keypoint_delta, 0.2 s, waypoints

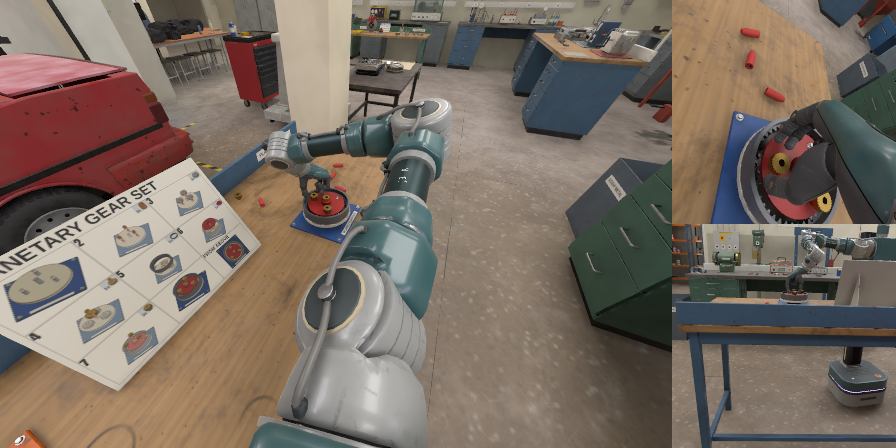R -72 466 593, -1 100 0, 70 1 72, 39, tips 16 18 125, 24 72 126, 7 72 125, -10 40 66, -21 39 60. Base. Head -78 46. Camera 1393, 0 72 69, 100 0 0

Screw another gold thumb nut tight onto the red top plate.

R499501495502499503496499496t500504500i500501499m500500500r500500500l500500500 B500500500 E500500
